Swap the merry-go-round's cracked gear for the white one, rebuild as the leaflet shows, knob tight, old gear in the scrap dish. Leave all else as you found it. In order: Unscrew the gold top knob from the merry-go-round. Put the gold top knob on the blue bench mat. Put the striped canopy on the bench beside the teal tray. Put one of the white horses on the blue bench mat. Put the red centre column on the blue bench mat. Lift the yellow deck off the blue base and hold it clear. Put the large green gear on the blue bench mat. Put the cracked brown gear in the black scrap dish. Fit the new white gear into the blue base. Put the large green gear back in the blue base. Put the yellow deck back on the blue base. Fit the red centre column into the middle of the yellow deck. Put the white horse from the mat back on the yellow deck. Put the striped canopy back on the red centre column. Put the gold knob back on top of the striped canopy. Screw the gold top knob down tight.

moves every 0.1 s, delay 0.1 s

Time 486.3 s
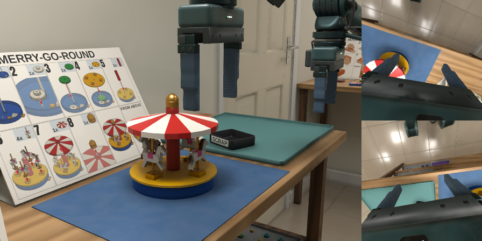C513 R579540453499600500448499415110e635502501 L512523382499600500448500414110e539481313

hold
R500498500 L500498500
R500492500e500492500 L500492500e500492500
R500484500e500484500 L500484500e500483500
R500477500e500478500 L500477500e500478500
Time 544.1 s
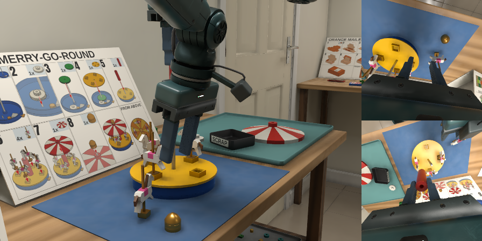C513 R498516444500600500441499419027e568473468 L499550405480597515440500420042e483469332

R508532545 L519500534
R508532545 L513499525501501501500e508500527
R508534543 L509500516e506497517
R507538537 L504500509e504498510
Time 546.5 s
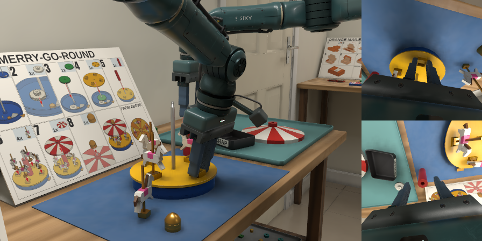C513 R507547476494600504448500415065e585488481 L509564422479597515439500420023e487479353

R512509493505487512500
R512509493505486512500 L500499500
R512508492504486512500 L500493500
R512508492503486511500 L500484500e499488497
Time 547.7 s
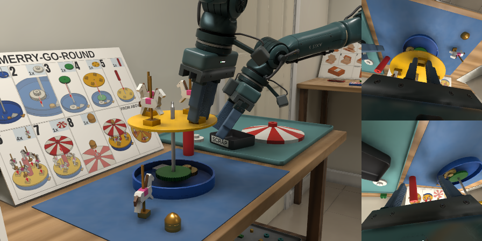C513 R522557466443582498504500400084e622496492 L509536422480597515439500420022e487463348

R505503496499494505500 L499479501e502490497
R503502497500496503500 L500487500
L500494500
R501500500 L500497500
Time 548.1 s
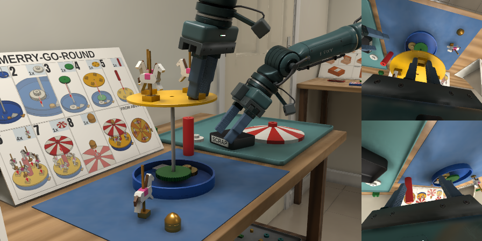C513 R524558464437577492513500401084e627497492 L509527422480597515440500420022e488458347

hold
hold
hold
L498500499
R499500499 L497500498
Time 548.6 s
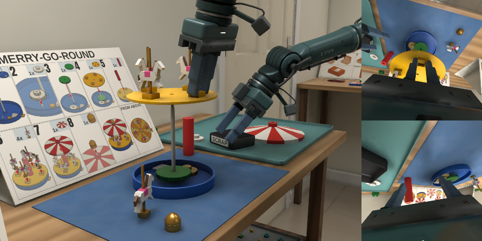C513 R524558464437577492514500401084e628497492 L509526422480597515439500420022e488458347

R493500492 L494500495
R485500484 L492500492
R476500474 L488500489
R470500468 L485499487
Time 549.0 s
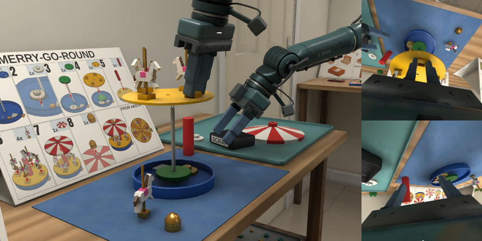C513 R523558462437577492513500401084e624498492 L507526421480597515440500420022e487458344

R468500465 L481499484
R467500464 L478500482
R467500464 L476500479e496501473
R469500466 L476500478e497500472
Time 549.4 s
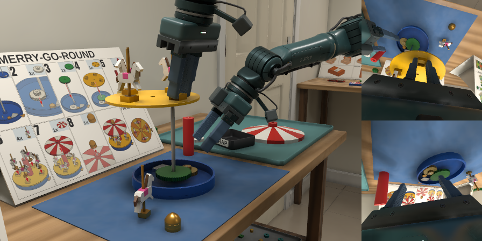C513 R508558447437577491514500401084e607503488 L498526414480597515439500420022e485460335

R473500470 L474499477e497503469
R479500476 L474499478e498504471
R485500483 L475500479e499505473
R490499489 L478500481e500504475
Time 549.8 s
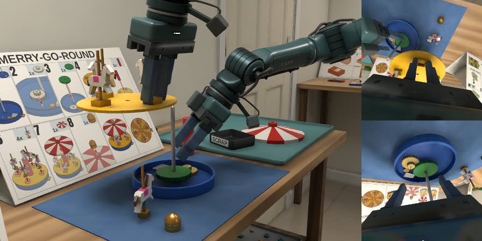C513 R497558434437577492514500401084e592507481 L487526404480597515439500420022e484461323

R495499495500500501500 L481500483e501503479
R497499497 L483499485e501503481
L486499489e501502486
L489500491e501501490
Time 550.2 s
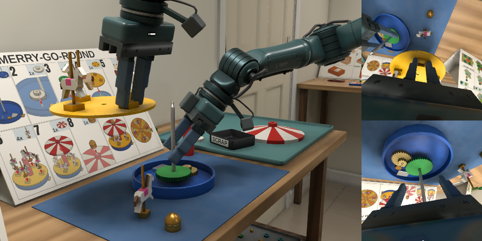C513 R494558431436577492513500401084e589507479 L479526397479597515439499420022e484462314

L493500494
L496499497
L498499499
hold
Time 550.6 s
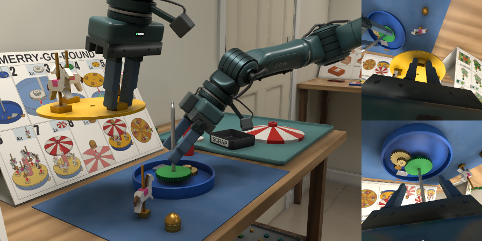C513 R494558431436577492514500401084e589507479 L475526394479597515439499420022e484463311

L500500500501500500500
hold
hold
R502511500
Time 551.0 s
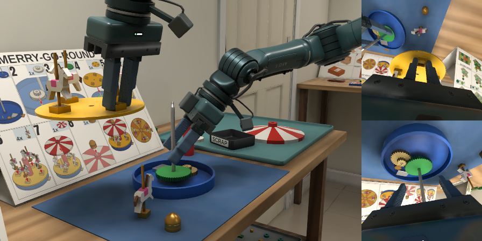C513 R494558431436577492514500401084e589507479 L475526394480597515440500420022e484463310

R502521501499500500500
R502523501
R501518500
R500510499
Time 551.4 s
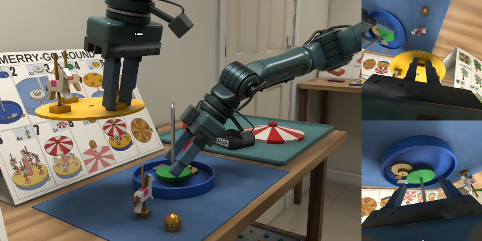C513 R494565431436577491514499401084e590510478 L475526394480597515440500420022e484463310

R500504499
R500501500
hold
R500500501500500500460
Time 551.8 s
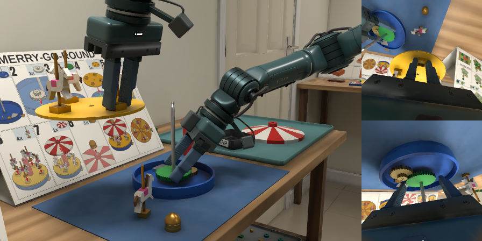C513 R494568431436577491514499401084e590512477 L475526394480597515440500420022e484463310

R500499500500500500460
R500499500500500500460
R500500500500500500460
R500500500500500500490
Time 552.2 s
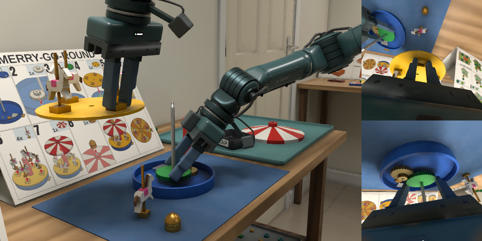C513 R494567431436577491514499401068e590512478 L475526394480597515440500420022e484463310

R500500500500500500490
R500496500500500500490
R500488500
R500476500
R500466500
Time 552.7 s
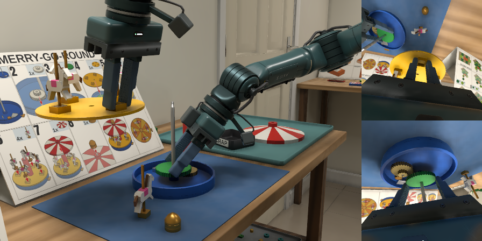C513 R494564431436577491514499401068e590511478 L475526394480597515440500420022e484463310

R500459500
R500456501
R500455501
R500456500
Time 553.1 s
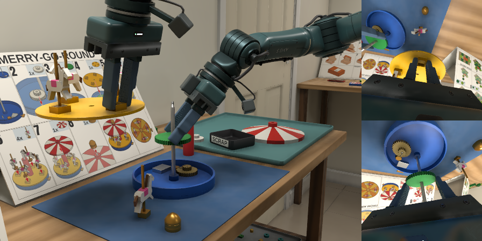C513 R494547431436576491514499401068e589503481 L475526394480597515440500420022e484463310

R500460500
R500466501
R500474501
R500482501
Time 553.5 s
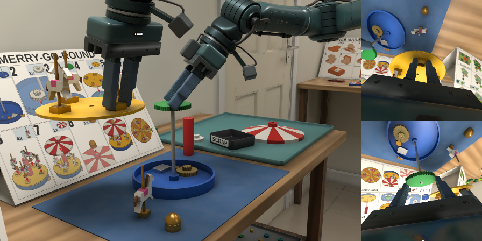C513 R494531431436577491514499401068e588494483 L475526394480597515440500420022e484463310

R499490499
R499496500
R500499500
hold
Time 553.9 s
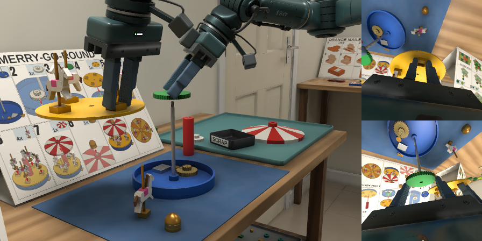C513 R494527431436577491514499401068e588491483 L475526394480597515440500420022e484463310

hold
hold
R503491502
R508483505
R518491511
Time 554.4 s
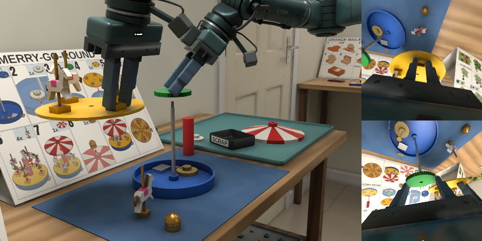C513 R495525432436576491514499401068e588490483 L475526394480597515440500420022e484463310

R528507517
R536520523
R538526524
R538532523
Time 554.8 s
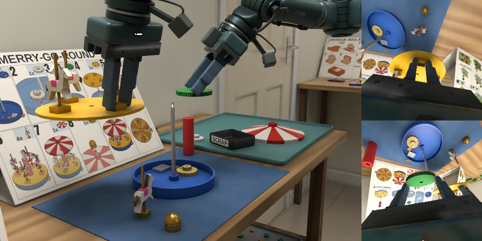C513 R507528439436576491514499401068e600491489 L475526394480597515439500420022e484463310

R534537520
R527543517
R521549513
R512551507
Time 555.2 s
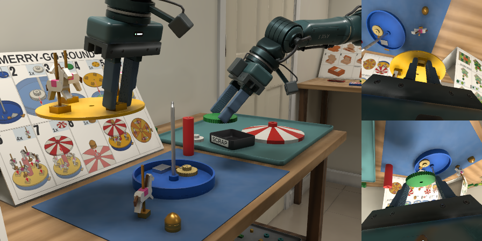C513 R520545447436576491514499401068e618497492 L475526394480597515440500420022e484463310

R506551503
R502545501
R501538501
R500526500
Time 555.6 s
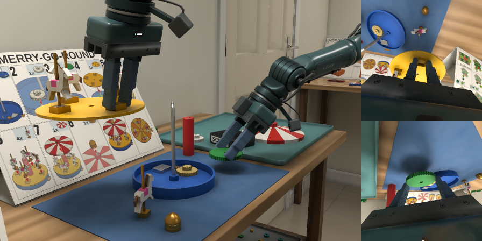C513 R523565449436577491514499401068e622506490 L475526394480597515440500420022e484463310

R500516500
R500507500
R500503500
hold
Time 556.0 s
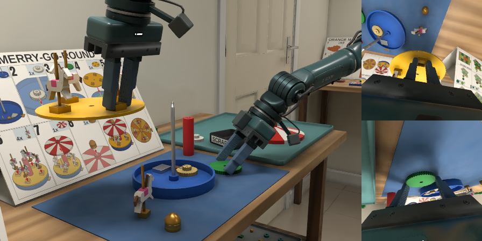C513 R523571449436577491514500401068e621509488 L475526394480597515440500420022e484463310

hold
R500500500500500500512
hold
hold
hold
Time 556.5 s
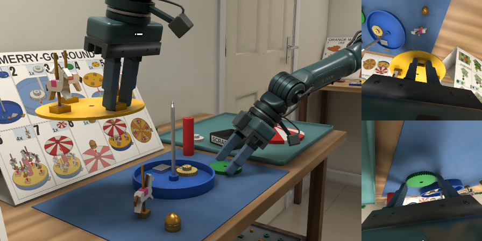C513 R523572449436577491514500401080e621509488 L475526394480597515440500420022e484463310

R500498500
R499491500
R498483499
R495483498500501499500
R492488497501501497460
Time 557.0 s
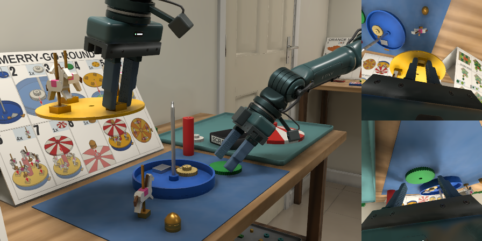C513 R522568449436577491514499401080e621508489 L475526394480597515440500420022e484463310

R488493495501501495460
R485495494501501494460
R477494491501502491462
R469492488502503488500
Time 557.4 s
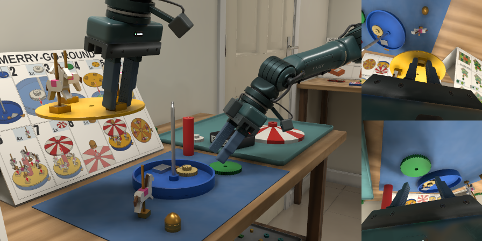C513 R518564447441580493512500401061e614507488 L475526394480597515440500420022e484463310

R468491487502503488500
R472492488501503489500
R479494491501502492500
R485495494501501495500
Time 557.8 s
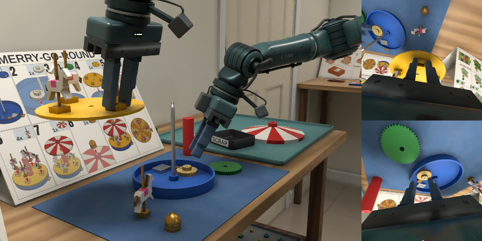C513 R505561442455589497508500400032e594504483 L475526394480597515440500420022e484463310

R492498497501501497500
hold
R500500499
hold
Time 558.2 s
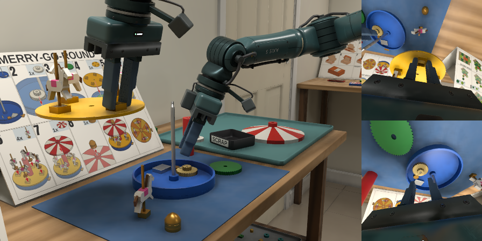C513 R501560440460592498506501400032e587502480 L475526394480597515439500420022e484463310

R500500500
hold
R500502500
R501510500499499500500
R501518499
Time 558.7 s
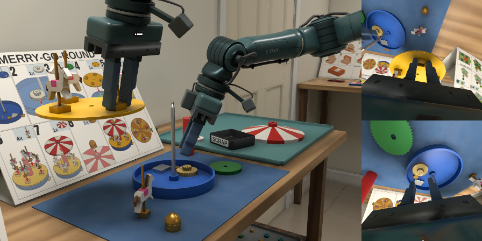C513 R501560440460591498506501400032e587502480 L475526394480597515440500420022e484463310

R501519500
R500516499
R500510500
R500504500
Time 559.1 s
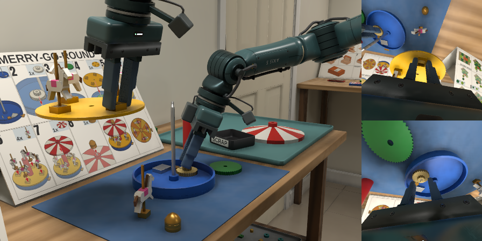C513 R501567440460591497507500400032e588506479 L475526394480597515440500420022e484463310

hold
R500500500499500500468
hold
hold
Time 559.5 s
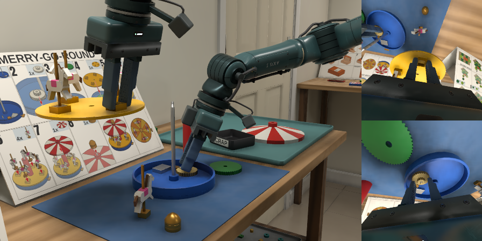C513 R501568440460591497507500400026e588506479 L475526394480597515440500420022e484463310

hold
hold
hold
R500499500
R500492500
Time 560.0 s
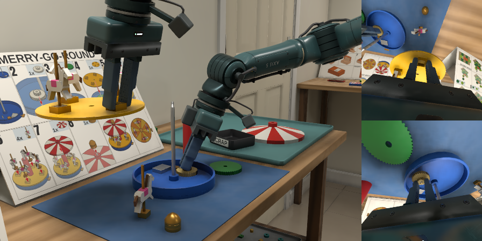C513 R501568440460591496507499400015e588506479 L475526394480597515440500420022e484463310

R500484500
R500482500
R500484500
R500491500
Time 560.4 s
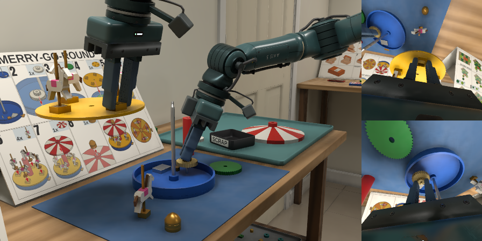C513 R501563440460591496507499400015e588504480 L475526394480597515440500420022e484463310

hold
R500499500
hold
hold
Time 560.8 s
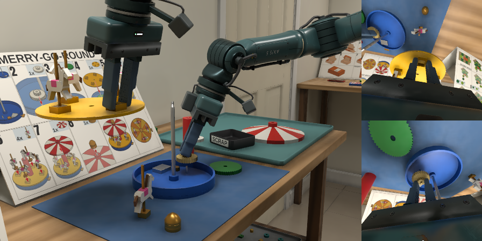C513 R501561440460591496507499400015e588503480 L475526394480597515440500420022e484463310

hold
R506499512501504500500
R513498525501509500500
R520497538500513500500
R524496545499516500500
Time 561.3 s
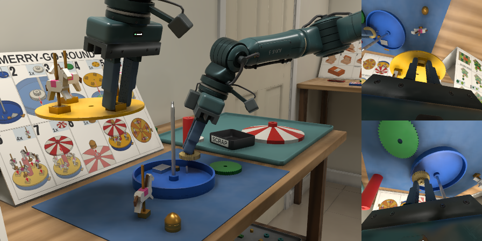C513 R504560445459591500501500400015e591502482 L475526394480597515440500420022e484463310

R527495550500517500500
R528495551500517500500
R528495551500518500500
R527496551500518500500
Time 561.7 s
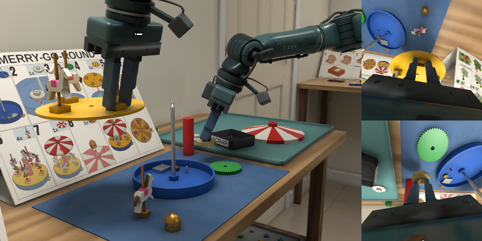C513 R513559462460591507481499402015e606500489 L475526394480597515440500420022e484463310

R527495550501517500500
R526495549501517500500
R523496542500515500500
R519497536500513500500
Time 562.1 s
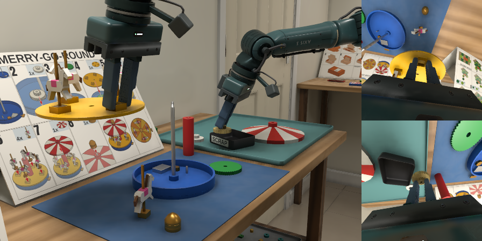C513 R525556483463591517457499410015e619497492 L475526394480597515440500420022e484463310

R514497526500509500500
R509498517500506499500
R505499509
hold
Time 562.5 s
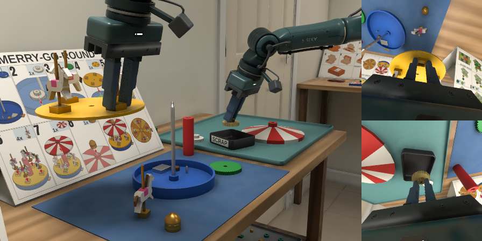C513 R533555497466591523442499419015e625495493 L475526394480597515440500420022e484463310

hold
hold
hold
R500505500
R500512499
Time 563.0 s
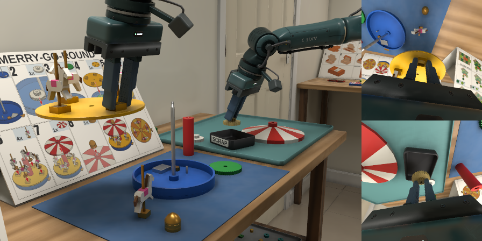C513 R533555498467591523441499419015e625495493 L475526394480597515440500420022e484463310

R500523499
R500529500
R500526500
R500518499
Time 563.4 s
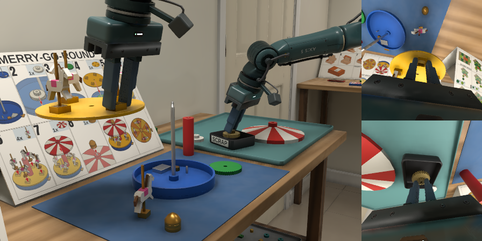C513 R533565498467592523441500419015e624498492 L475526394480597515440500420022e484463310

R500509500
R501504500
hold
hold
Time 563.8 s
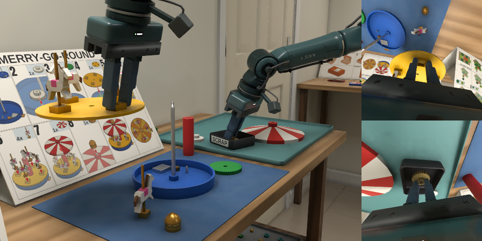C513 R533568498467591523441499419015e624500491 L475526394480597515440500420022e484463310

R500501500500501500513
hold
hold
hold
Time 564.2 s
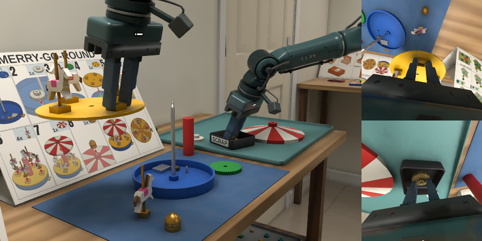C513 R533569498467591524440499420024e624501491 L475526394480597515440500420022e484463310

R500494500
R500484501
R495479503
R485482506
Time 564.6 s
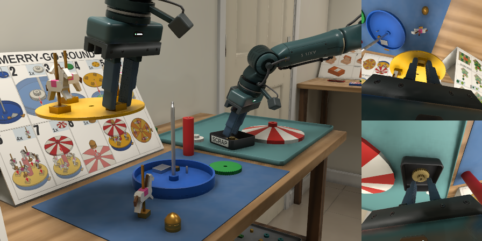C513 R533564498467591524440499420028e624499492 L475526394480597515440500420022e484463310

R473489511500499500504
R463495516
R460499517
R464500515
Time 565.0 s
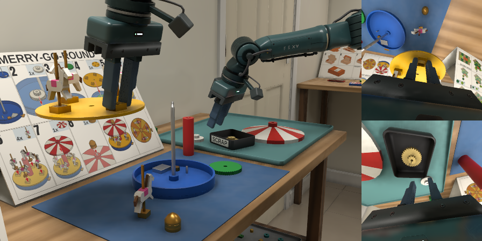C513 R521560504467591523441499419032e615499491 L475526394480597515440500420022e484463310

R472500512
R480500509501501500500
R488500505
R494500503
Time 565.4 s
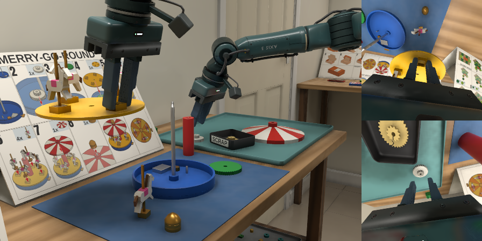C513 R510560508467591524440500420032e603499488 L475526394480597515440500420022e484463310

hold
hold
hold
R500510501500499500500
R500519502
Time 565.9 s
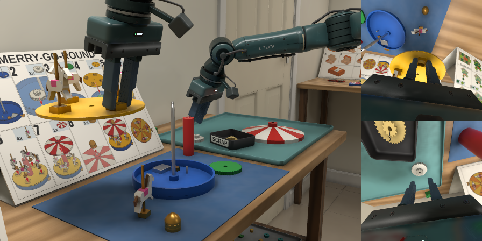C513 R509560509467591524440500420032e601499487 L475526394480597515440500420022e484463310

R501522501
R500516500
R500509500
R500504500
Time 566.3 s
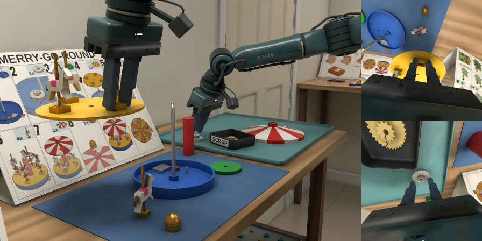C513 R509568509467591524441500419032e600503486 L475526394480597515440500420022e484463310

hold
R500500500
R500499500500500500468
hold
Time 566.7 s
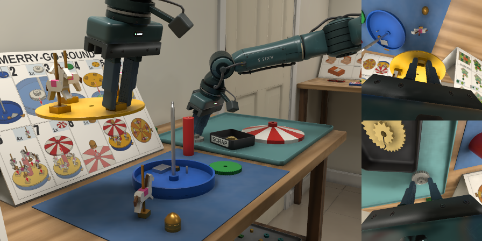C513 R509569509467591524441500419032e600503486 L475526394480597515440500420022e484463310

hold
hold
hold
hold
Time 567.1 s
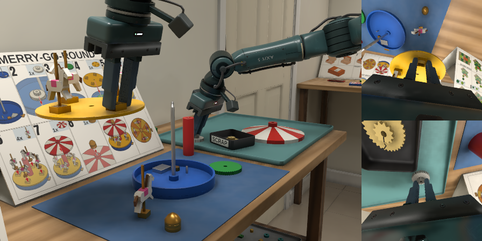C513 R509569509467591524441500419015e600503486 L475526394480597515440500420022e484463310

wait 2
R500488500
R501476497
R503468490
R506470482
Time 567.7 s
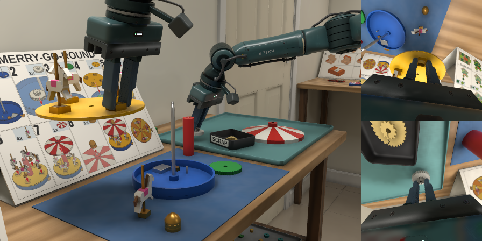C513 R509563508467591524441500419015e601501487 L475526394480597515440500420022e484463310

R507478479500498500500
R507489478500495500500
R507498476500492500500
R508501470500490499500
